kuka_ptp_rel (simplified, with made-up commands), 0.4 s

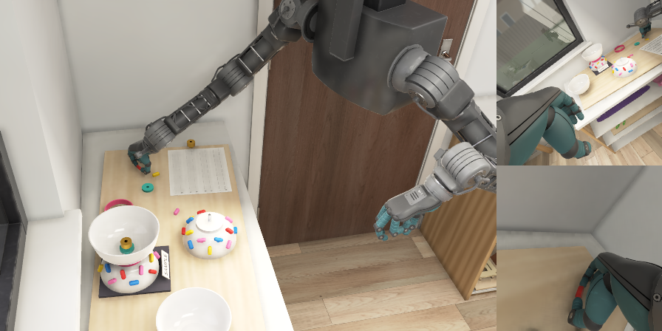R joints 20 30 -28 77 -2 -91 100, 534 -421 20, 0 -2 -100, 13 -99 2, 11, tips 18 28 106, 17 65 108, 6 44 68, -10 41 60. L joints -36 39 56 139 79 -87 -18, 309 425 312, 0 0 -100, -91 42 0, 40, tips 15 -19 125, 23 -74 125, 6 -74 125, -10 -40 66. Torso joints 457. Base. Camera 1119 884 1183, -49 -60 -63, -80 60 4

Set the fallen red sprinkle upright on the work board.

R: PTP_REL {A1 -1.16, A2 1.23, A3 1.37, A4 3.49, A5 0.36, A6 0.06, A7 0.61}
R: GRIP(9.3)
L: PTP_REL {A1 -0.02, A2 -0.05, A3 -0.06, A4 0.07, A5 -0.04, A6 0.04, A7 0.05}
L: GRIP(39.8)
